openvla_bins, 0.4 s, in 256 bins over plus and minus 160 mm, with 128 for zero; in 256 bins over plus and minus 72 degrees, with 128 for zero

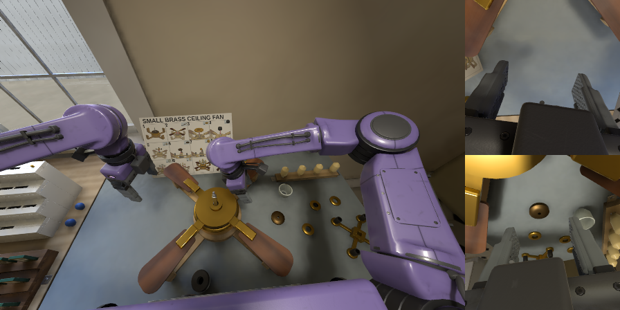R 52 126 545, 38 63 68, 7 -75 66, 61. L -257 84 450, 0 67 74, -17 73 -66, 79. Base. Camera 675, 0 -67 -75

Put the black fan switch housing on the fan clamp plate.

210 127 150 130 131 146 166 198 150 133 128 128 128 213 128 128 128
